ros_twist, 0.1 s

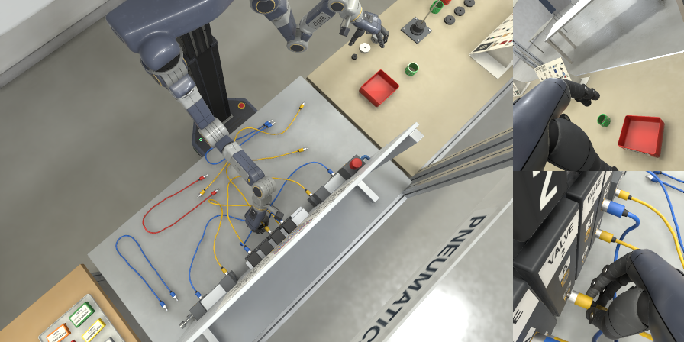R 646 -298 916, 39 16 -91, -1 -98 -18, 4, tips 14 36 124, 24 58 125, 6 52 125, -10 40 61, -21 40 55. L 409 452 1153, 16 13 -98, -77 -60 -21, 96, tips 15 12 123, 24 -106 124, 6 -106 125, -10 -40 66, -21 -39 60. Base. Camera 679 -373 2173, -17 16 -97, 68 74 0

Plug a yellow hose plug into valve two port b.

right_twist: {linear: {x: 0.037, y: 0.000, z: 0.007}, angular: {x: 0.00, y: 0.00, z: 0.00}}
right_gripper: {position: 0.000}
right_thumb: {thumb_x: 0.004, thumb_y: 0.038, thumb_z: -0.010}
right_index: {index_x: 0.002, index_y: -0.011, index_z: 0.000}
right_middle: {middle_x: -0.005, middle_y: -0.011, middle_z: 0.000}
right_ring: {ring_x: 0.000, ring_y: 0.000, ring_z: -0.010}
right_little: {little_x: -0.005, little_y: -0.002, little_z: -0.014}
left_twist: {linear: {x: 0.000, y: 0.000, z: 0.000}, angular: {x: 0.00, y: 0.00, z: 0.00}}
left_gripper: {position: 0.096}
left_thumb: {thumb_x: 0.000, thumb_y: 0.000, thumb_z: 0.000}
left_index: {index_x: 0.000, index_y: 0.000, index_z: 0.000}
left_middle: {middle_x: 0.000, middle_y: 0.000, middle_z: 0.000}
left_ring: {ring_x: 0.000, ring_y: 0.000, ring_z: 0.000}
left_little: {little_x: 0.000, little_y: 0.000, little_z: 0.000}
cmd_vel: {linear: {x: 0.000, y: 0.000}, angular: {z: 0.00}}
